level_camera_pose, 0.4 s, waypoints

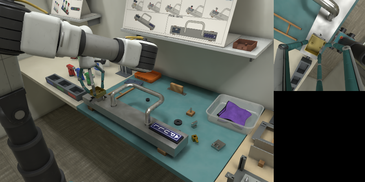R -263 560 939, 0 100 0, -69 1 -73, 60, tips 0 -52 200, 24 14 200, -24 14 200. Base. Camera 672, -4 52 85, 100 8 0
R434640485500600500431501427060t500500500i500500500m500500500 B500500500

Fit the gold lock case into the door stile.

R434647485501600500431501427045t500516499i493489497m507488497
